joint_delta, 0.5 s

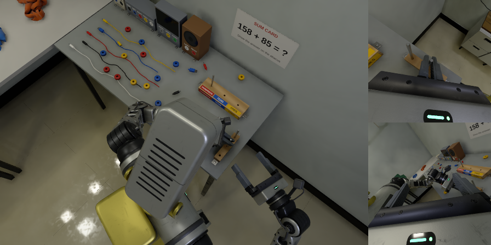R joints 27 32 -5 132 -72 68 0, 331 -62 320, 4 100 -7, 90 -7 -44, 110. L joints 22 36 -34 131 -136 72 6, 410 61 90, 47 -57 -67, -77 -64 0, 7. Torso joints 350. Base. Camera 45 -113 1092, 23 33 -92, 83 -56 1

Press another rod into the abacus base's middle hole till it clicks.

R501500499500499500501500 L581511553514576580539493 B500500500
